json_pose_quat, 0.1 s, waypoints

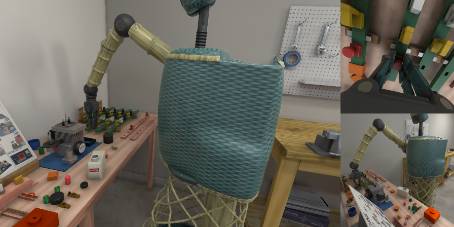R 793 -137 60, 0 0 -100, -98 -21 0, 20. Base. Camera -151 749 529, 36 -88 -29, -91 -40 7
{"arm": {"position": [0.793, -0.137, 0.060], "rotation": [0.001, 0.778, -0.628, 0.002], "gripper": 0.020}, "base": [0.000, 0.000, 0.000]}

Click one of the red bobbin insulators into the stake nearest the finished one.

{"arm": {"rotation": [0.002, 0.777, -0.629, 0.004], "gripper": 0.036}, "base": [0.000, 0.000, 0.001]}
